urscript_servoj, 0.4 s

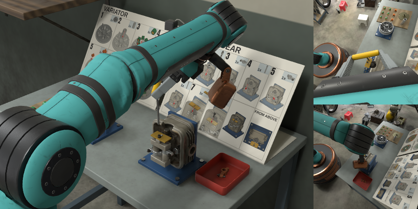R joints -4 15 76 38 105 67, 737 178 271, -30 57 -76, 86 51 4, 75. Camera -2 -428 756, 67 56 -49, 64 -77 0
servoj([-0.0687, 0.2538, 1.3237, 0.6585, 1.8272, 1.1707])
rq_move(82)

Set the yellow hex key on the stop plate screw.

servoj([-0.0473, 0.2655, 1.3496, 0.6780, 1.8508, 1.1802])
rq_move(105)
